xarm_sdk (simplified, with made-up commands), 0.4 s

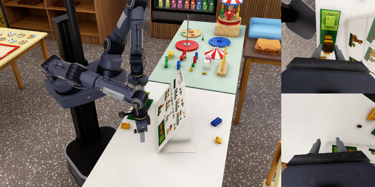R 636 -36 135, 0 0 -100, -88 47 0, 52. L 341 171 141, 0 0 -100, 84 54 0, 42. Base. Camera 1469 -619 1118, -66 47 -58, 61 79 -5
right.set_servo_cartesian([636.1, -35.7, 134.6, 180.0, -0.2, -117.8])
right.set_gripper_position(399)
left.set_servo_cartesian([340.8, 170.6, 140.8, -179.9, -0.2, 122.4])
left.set_gripper_position(322)
base.move(0.0, 0.0, 0.0)

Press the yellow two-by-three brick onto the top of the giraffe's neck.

right.set_servo_cartesian([635.9, -35.6, 134.9, 180.0, -0.2, -117.8])
left.set_servo_cartesian([341.7, 169.9, 158.3, -179.8, -0.2, 121.3])
